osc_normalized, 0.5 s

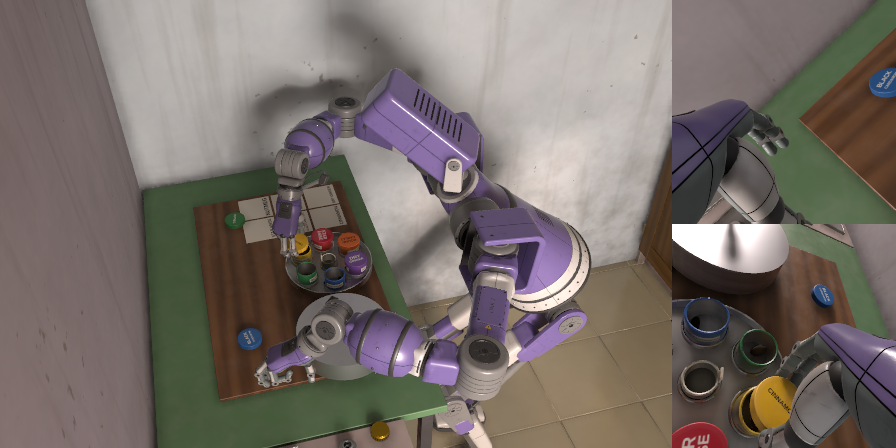R 482 -146 88, -12 -21 -97, 48 84 -24, 52, tips 16 11 125, 24 78 125, 6 79 125, -10 43 56. L 559 301 116, 0 0 -100, -99 17 0, 79, tips 15 1 125, 24 -93 126, 6 -94 126, -10 -40 66. Base. Camera 572 1262 1396, -10 -74 -67, -98 18 -5

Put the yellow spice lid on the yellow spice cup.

[-0.052, -0.011, -0.097, 0.012, -0.007, 0.000, 0.22, 0.000, 0.000, 0.000, 0.000, 0.000, 0.000, 0.000, 0.000, 0.000, 0.000, 0.000, 0.000, 0.000, 0.000, 0.000, 0.000, 0.000, 0.000, -0.65, 0.000, 0.000, 0.000, 0.000, 0.000, 0.000, 0.000, 0.000, 0.000, 0.000, 0.000, 0.000, 0.000, 0.000, 0.000]
